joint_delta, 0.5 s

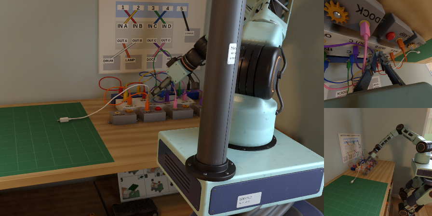R joints 48 58 41 94 18 21 -88, 667 -42 67, 48 48 -73, -71 71 0, 12. Torso joints 350. Base. Camera -597 453 501, 87 -37 -34, -37 -93 6

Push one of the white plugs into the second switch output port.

R490519491490494493498495 B500500500
